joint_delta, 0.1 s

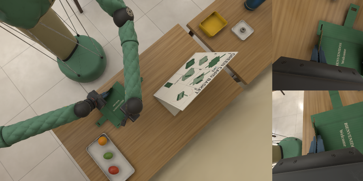R joints 43 64 -72 115 -92 38 -40, 625 -220 816, 16 67 -72, 97 -24 -1, 1. L joints 54 -2 -64 66 -120 81 -48, 806 -281 814, -8 -33 -94, -97 24 0, 1. Torso joints 757. Camera 847 -243 1759, -7 14 -99, 87 50 0

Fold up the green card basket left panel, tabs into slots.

R534478475509387582618499 L462514550507543456446499 T499
